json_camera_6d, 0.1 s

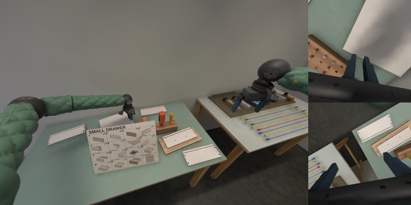R 471 37 558, 0 78 62, -100 0 0, 110. L -212 141 969, 0 78 63, -71 -44 55, 17. Base. Camera 800, 0 -78 -62
{"right": {"position": [0.471, 0.037, 0.558], "rotation": [-0.001, 0.622, -0.783, -1.000, 0.001, 0.002], "gripper": 0.110}, "left": {"position": [-0.212, 0.141, 0.969], "rotation": [-0.704, 0.447, -0.552, -0.711, -0.439, 0.550], "gripper": 0.017}, "base": [0.000, 0.000, 0.000]}

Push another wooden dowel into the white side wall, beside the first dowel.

{"right": {"position": [0.471, 0.037, 0.559], "rotation": [-0.001, 0.622, -0.783, -1.000, 0.001, 0.002], "gripper": 0.110}, "left": {"position": [-0.162, 0.134, 0.975], "rotation": [-0.703, 0.449, -0.551, -0.711, -0.438, 0.550], "gripper": 0.017}, "base": [0.000, 0.000, 0.000]}
